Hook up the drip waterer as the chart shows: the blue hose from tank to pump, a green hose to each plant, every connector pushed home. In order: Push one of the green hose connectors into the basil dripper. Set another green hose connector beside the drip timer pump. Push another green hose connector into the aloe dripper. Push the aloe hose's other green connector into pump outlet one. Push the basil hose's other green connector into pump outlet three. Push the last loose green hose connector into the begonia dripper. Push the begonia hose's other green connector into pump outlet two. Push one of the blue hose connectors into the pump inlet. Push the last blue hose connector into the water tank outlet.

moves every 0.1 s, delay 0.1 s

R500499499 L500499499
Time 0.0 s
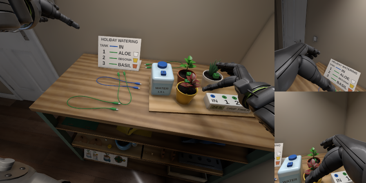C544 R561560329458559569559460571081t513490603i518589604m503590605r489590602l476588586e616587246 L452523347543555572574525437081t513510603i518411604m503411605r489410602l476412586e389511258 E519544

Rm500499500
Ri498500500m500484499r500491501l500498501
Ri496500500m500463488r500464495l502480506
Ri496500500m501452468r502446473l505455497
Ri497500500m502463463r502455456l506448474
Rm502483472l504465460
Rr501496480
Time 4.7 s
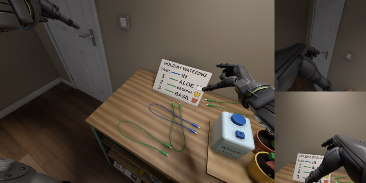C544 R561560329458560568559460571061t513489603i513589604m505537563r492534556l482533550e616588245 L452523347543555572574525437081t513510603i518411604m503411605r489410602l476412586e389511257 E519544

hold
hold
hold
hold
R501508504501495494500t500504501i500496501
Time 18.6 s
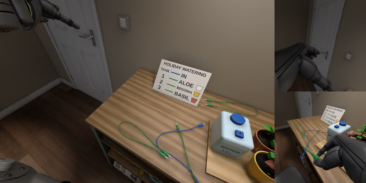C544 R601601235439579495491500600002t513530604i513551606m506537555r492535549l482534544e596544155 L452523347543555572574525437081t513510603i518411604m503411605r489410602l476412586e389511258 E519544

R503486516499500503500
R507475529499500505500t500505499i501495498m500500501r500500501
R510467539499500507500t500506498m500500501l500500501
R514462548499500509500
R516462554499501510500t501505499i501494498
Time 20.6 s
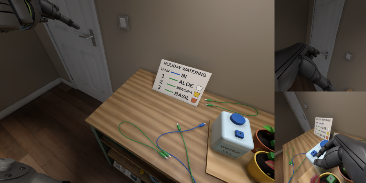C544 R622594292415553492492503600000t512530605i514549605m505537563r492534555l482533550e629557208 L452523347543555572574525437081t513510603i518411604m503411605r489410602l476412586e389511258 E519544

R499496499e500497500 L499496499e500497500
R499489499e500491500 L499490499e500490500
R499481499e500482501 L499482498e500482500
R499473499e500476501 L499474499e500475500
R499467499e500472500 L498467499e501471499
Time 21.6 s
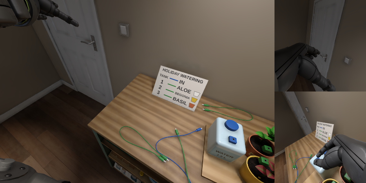C544 R622592292416553492492503600000t512530605i514549605m505537563r492534555l482533550e629557208 L452521347543555572574525437081t513510603i518411604m503411605r489410602l476412586e389511257 E519544

R499470499e500472501 L499471499e500472500
R499471499e500473501 L499472499e500472500
R499473499e500473501 L499473499e500473500
R499474499e500474501 L499474499e500474501
R499477499e500475502 L499478499e499475501
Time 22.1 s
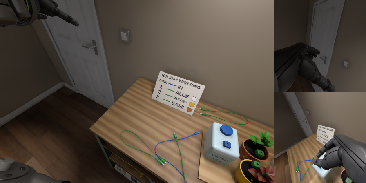C544 R622592292416553492492503600000t512530605i514549605m505537563r492534555l482533550e629557207 L452521347543555572574525437081t513510603i518411604m503411605r489410602l476412586e389510257 E519544

R499484499e500479502 L499485499e498480502
hold
L498497499
hold
hold
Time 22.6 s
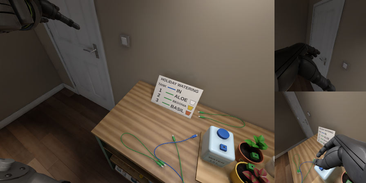C544 R622594292415553492492503600000t512530605i514549605m505537563r492534555l482533550e629557208 L452523347543555572574525437081t513510603i518411604m503411605r489410602l476412586e389511258 E519544

hold
L499499498 B501498495
B503493481
B505487463
B507482449
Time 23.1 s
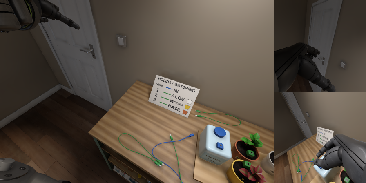C544 R623593292416553492492503600000t512530605i514549605m505537563r492534555l482533550e630557210 L452523347543555572574525437081t513510603i518411604m503411605r489410602l476412586e389511256 E519544

B508479442
B508480444
B506484454
R496497498 B504490471
hold
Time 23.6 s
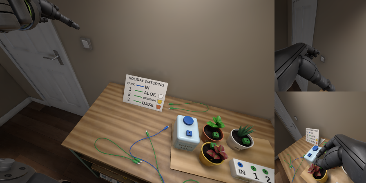C544 R621594292415552492492503600000t512530605i514549605m505537563r492534555l482533550e626557209 L452523347542556572573525437081t513510603i518411604m503411605r489410602l476412586e385511256 E519544

hold
hold
hold
hold
hold
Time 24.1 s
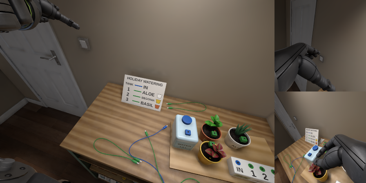C544 R622593292416553492492503600000t512530605i514549605m505537563r492534555l482533550e630557208 L452523347543555572574525437081t513510603i518411604m503411605r489410602l476412586e390511258 E519544

hold
hold
hold
hold
hold
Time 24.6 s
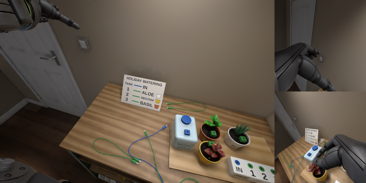C544 R622594292416553492492503600000t512530605i514549605m505537563r492534555l482533550e629557208 L452523347543555572574525437081t513510603i518411604m503411605r489410602l476412586e389511258 E519544

hold
hold
hold
E489502
E465508
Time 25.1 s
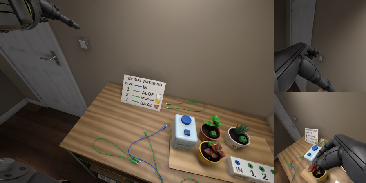C544 R622594292415553492492503600000t512530605i514549605m505537563r492534555l482533550e629557208 L452523347542555572574525437081t513510603i518411604m503411605r489410602l476412586e389511258 E519544

E433515
E401522
E374527
E356531
E348533
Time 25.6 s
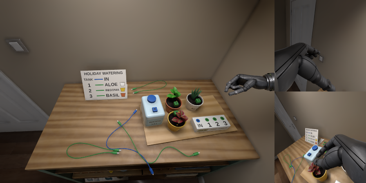C550 R584592339427553456450503587000t512530605i514549605m505537563r492534555l482533550e626555266 L407521316508555583593525475081t513510603i518411604m503411605r489410602l476412586e388509208 E494550

E352532
E366529
E391524
E423517
hold
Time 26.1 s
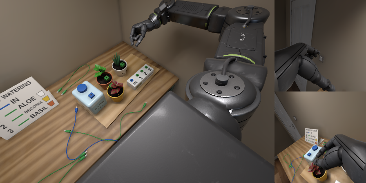C559 R493589369474553419405503532000t512530605i514549605m505537563r492534555l482533550e573553342 L375518234451555567587525543081t513510603i518411604m503411605r489410602l476412586e432507141 E452559

hold
hold
hold
hold
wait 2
R507499487506500498500t500496500i499504500
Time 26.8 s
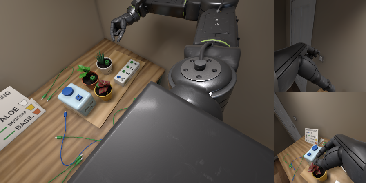C560 R479589367483553417402503522000t512530605i514549605m505537563r492534555l482533550e561552349 L375518222444555562582525551081t513510603i518411604m503411605r489410602l476412586e442506135 E446560

R514498474513501496500t500490500i499510500
R520497462518501495500i499509500
R524496456521501495500
R525497454523501494500
R524500454523501494500
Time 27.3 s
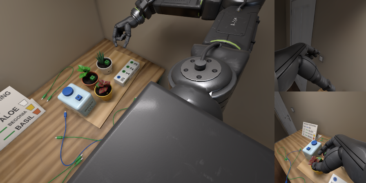C560 R485589357485569429403504524014t512521605i513558605m505537563r492534555l482533550e572548343 L376518221444555562582525551081t513510603i518411604m503411605r489410602l476412586e442506134 E446560

R522509456523501493500
R520518460523501493500
R517529466523501493500
R513536473523500493500
R509541479523500494500e504489493
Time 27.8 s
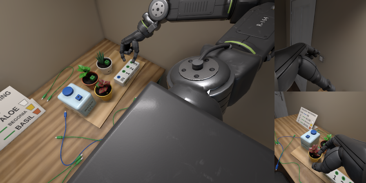C560 R493596342492589455404505528015t512520605i513558605m505537563r492534555l482533550e586540331 L375518222444555562582525552081t513510603i518411604m503411605r489410602l476412586e442506135 E446560

R506544484523500494500e498494501
R504546488523501494500
R502547490523501494500
R501547491523500494500
R501547492524500494500
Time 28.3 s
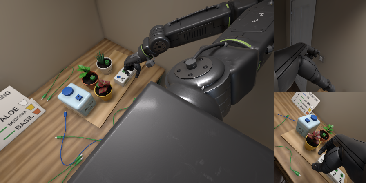C560 R496615338501599485405505530015t512520605i513558605m505537563r492534555l482533550e585537331 L375518222444555562582525552081t513510603i518411604m503411605r489410602l476412586e442506135 E446560

R500547493524501494500
R500548494525501494500
R500548494525501494500
R500548494525501494500
R500549494525501494500
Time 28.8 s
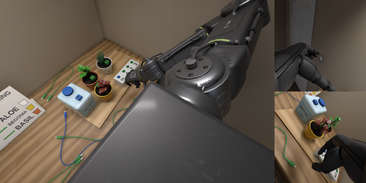C560 R497635336510598517406504532015t512520605i513558605m505537563r492534555l482533550e576549340 L375518222444555562582525551081t513510603i518411604m503411605r489410602l476412586e442506135 E446560

R500549494524501494500
R500549494524501494500e446555515
R500548494523501494500e450556507
R500543494520501495500e464554497
R501537495515501496500e485548487
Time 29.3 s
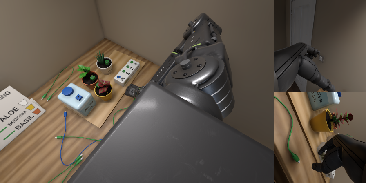C560 R497655335518587547406501534015t512520605i513558605m505537563r492534555l482533550e557568348 L375518222444555562582525551081t513510603i518411604m503411605r489410602l476412586e442506135 E446560

R501524497e498533486
R502513498
hold
hold
hold
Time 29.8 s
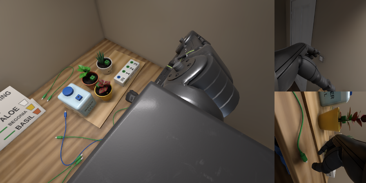C560 R497663334521581555406500535015t512520605i513558605m505537563r492534555l482533550e553581345 L375518222444555562582525551081t513510603i518411604m503411605r489410602l476412586e442506135 E446560

hold
R501509500500501500500
R501519501
R501523501500502500500e497516493
R501521500e499515492
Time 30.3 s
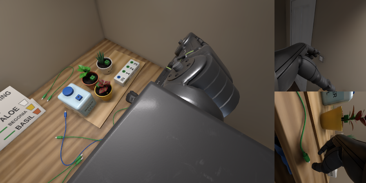C560 R497666334521581555407500536015t512520605i513558605m505537563r492534555l482533550e553582344 L375518222444555562582525551081t513510603i518411604m503411605r489410602l476412586e442506135 E446560

R501518499
R501516499
R501513499
R500510500
R500506499
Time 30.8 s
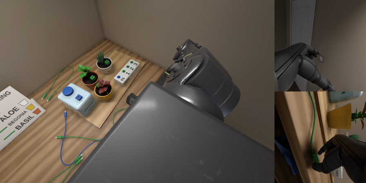C560 R497673335522581555407500537015t512520605i513558605m505537563r492534555l482533550e552587342 L375518222444555562582525551081t513510603i518411604m503411605r489410602l476412586e442506135 E446560

hold
hold
R501501500t501505500i500497500
Rt501507500i500495500
hold
Rt501506500i501494500
